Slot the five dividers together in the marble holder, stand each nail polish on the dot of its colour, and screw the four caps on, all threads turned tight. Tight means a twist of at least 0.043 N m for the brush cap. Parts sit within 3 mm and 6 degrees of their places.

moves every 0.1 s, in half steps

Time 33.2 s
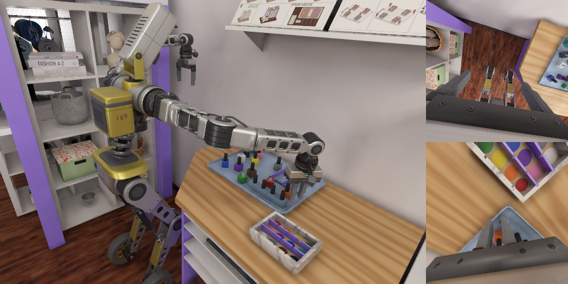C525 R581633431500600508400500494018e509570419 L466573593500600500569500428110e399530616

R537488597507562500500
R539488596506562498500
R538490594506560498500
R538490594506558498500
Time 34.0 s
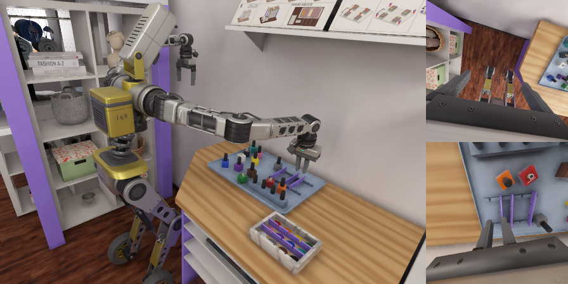C525 R597630471511599512427500569018e523573437 L466573593500600500569500428110e399530616

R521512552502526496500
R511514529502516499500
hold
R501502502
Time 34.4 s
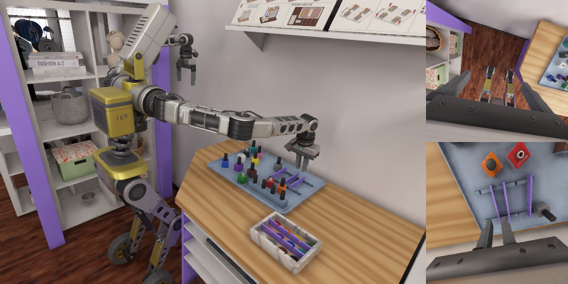C525 R600632476513598512435500576018e526573442 L466573593500600500569500428110e399530616

hold
hold
R496532498
R492560496498500501500
R495570496
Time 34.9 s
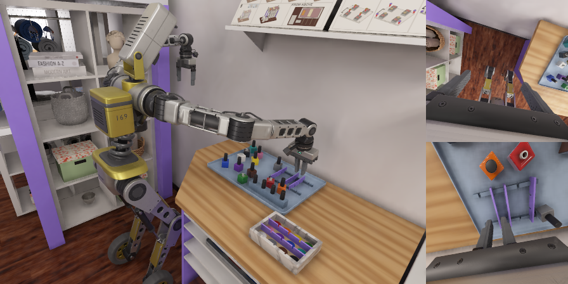C525 R599638476513599511434500576018e526575442 L466573593500600500569500428110e399530616

R497562500
R498548501
R500532500
R502516499
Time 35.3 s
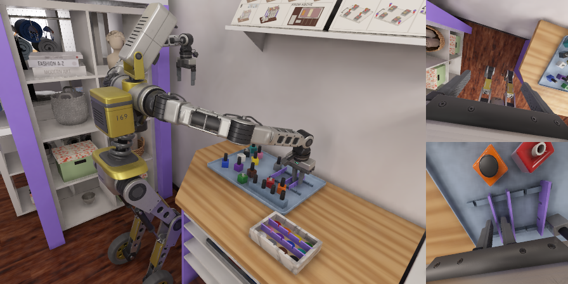C525 R599649476513599511435500576018e526578443 L466573593500600500569500428110e399530616

hold
hold
R498498501500500500482
hold
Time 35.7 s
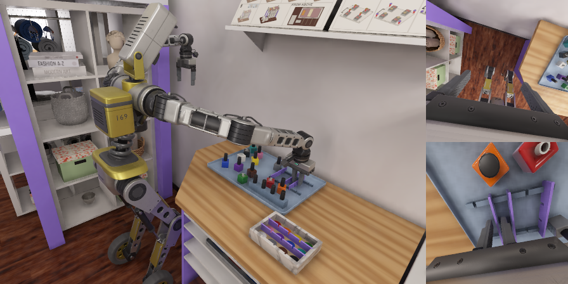C525 R599650476513599511434500576007e526578443 L466573593500600500569500428110e399530616

hold
hold
R500498500
R500484500
R502466499
